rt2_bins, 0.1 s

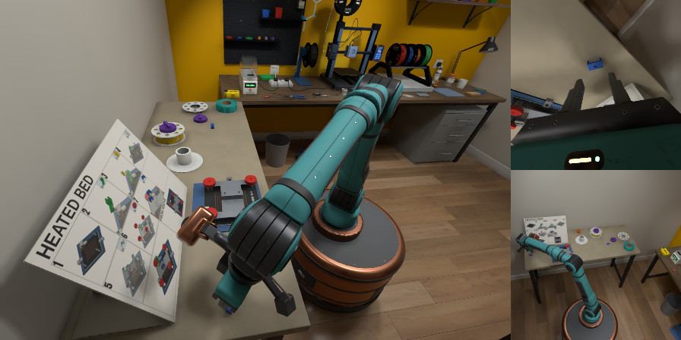R 477 678 67, 23 -8 -97, 34 94 0, 45. Camera 424 907 563, 8 -79 -61, -99 -14 6

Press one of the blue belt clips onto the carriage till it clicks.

0 128 128 127 128 128 128 151
